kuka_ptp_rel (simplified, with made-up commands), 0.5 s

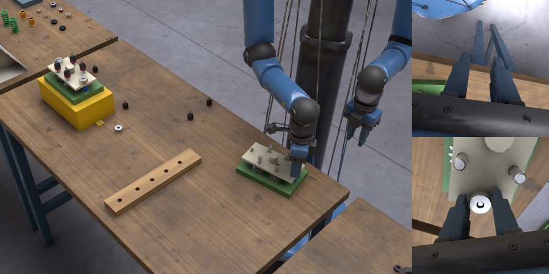R joints -37 5 96 0 -101 -60, 391 18 72, 0 0 -100, -99 -12 0, 33. L joints -15 -28 134 0 -106 -10, 253 170 119, 0 0 -100, 43 90 0, 30. Torso joints 816. Base. Camera 1508 114 1215, -69 -24 -68, -32 95 0

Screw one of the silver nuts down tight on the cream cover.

R: PTP_REL {A1 0.03, A2 0.09, A3 -0.07, A4 0.05, A5 -0.12, A6 -7.32}
R: GRIP(0.0)
